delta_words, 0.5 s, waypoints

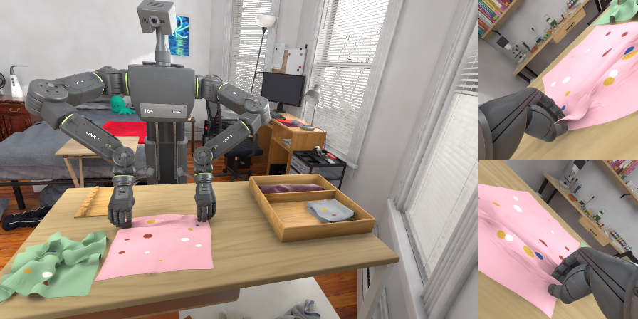R -305 486 619, 0 100 0, 25 0 -97, 8, tips 13 29 104, 18 49 105, 3 49 105, -10 45 102, -24 47 92. L -89 486 673, 1 100 -1, -25 1 97, 3, tips 13 -32 104, 17 -47 105, 3 -48 105, -11 -44 103, -24 -45 92. Base. Camera 499, 3 37 93, 100 -8 0

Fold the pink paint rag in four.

R up 10 tipaway 0 open 48t500476501i500525501m500525501r500529499l501526501 L down 1 away 1 tipaway 0 close 3t505465478i499522489m501512495r500502500l500501500 B500500500
